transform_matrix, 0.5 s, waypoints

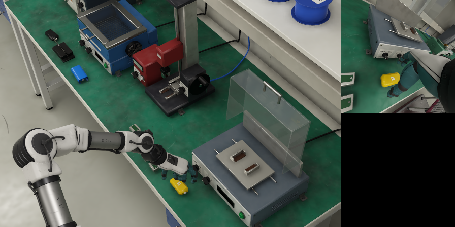R 558 -578 56, 0 1 -100, -65 -76 0, 88, tips 15 -5 124, 24 98 125, 6 98 125, -10 40 66. Camera -471 16 1701, 59 -33 -74, -56 -83 -7
matrix: 0.759 -0.651 -0.001 0.558 -0.651 -0.759 0.005 -0.578 -0.004 -0.003 -1.000 0.056; gripper: 0.088; thumb: 0.015 -0.005 0.124; index: 0.024 0.098 0.125; middle: 0.006 0.098 0.125; ring: -0.010 0.040 0.066

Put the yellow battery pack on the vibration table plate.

matrix: 0.984 -0.177 0.001 0.558 -0.177 -0.984 0.003 -0.578 0.000 -0.003 -1.000 0.061; gripper: 0.062; thumb: 0.015 0.008 0.124; index: 0.024 0.085 0.125; middle: 0.006 0.085 0.125
